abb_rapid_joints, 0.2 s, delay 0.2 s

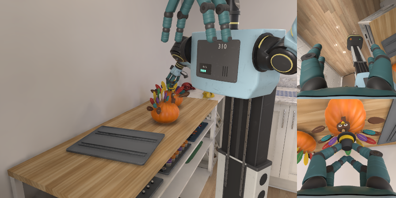R joints -53 9 114 84 65 -87 -122, -193 -679 288, 20 -43 -88, 93 38 3, 19, tips 18 -16 130, 19 19 130, -19 6 130, -19 -4 131. L joints 150 39 -126 85 -48 102 -55, 448 238 595, 0 0 -100, 0 -100 0, 112, tips 19 66 131, 19 -66 131, -19 -66 131, -19 66 131. Torso joints 897. Base. Camera 762 583 587, -51 -82 -25, -85 53 -1
T_ROB_R: MoveAbsJ [-53.3,8.9,114.0,83.9,64.9,-87.3,-122.2], vmax, fine, tool0;
T_ROB_R: g_MoveTo 19.0;
T_ROB_R: Set_thumb [18.2,-16.5,130.2];
T_ROB_R: Set_index [18.6,18.7,130.5];
T_ROB_R: Set_middle [-18.6,5.8,130.4];
T_ROB_R: Set_ring [-18.6,-4.0,130.7];
T_ROB_L: MoveAbsJ [150.4,39.3,-126.4,85.0,-47.7,102.0,-54.6], vmax, fine, tool0;
T_ROB_L: g_MoveTo 111.7;
T_ROB_L: Set_thumb [18.6,66.1,131.0];
T_ROB_L: Set_index [18.6,-66.1,131.0];
T_ROB_L: Set_middle [-18.6,-66.1,131.0];
T_ROB_L: Set_ring [-18.6,66.1,131.0];
Set_torso [896.8];
Set_base [0.0,0.0,0.0];

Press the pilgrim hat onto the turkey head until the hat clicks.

T_ROB_R: MoveAbsJ [-53.3,9.1,113.9,82.6,63.8,-86.0,-121.7], vmax, fine, tool0;
T_ROB_R: g_MoveTo 4.3;
T_ROB_R: Set_thumb [18.2,2.2,122.6];
T_ROB_R: Set_index [18.6,-12.6,114.5];
T_ROB_R: Set_middle [-18.6,-22.0,111.6];
T_ROB_R: Set_ring [-18.6,24.8,110.8];
Set_base [0.1,0.0,0.0];
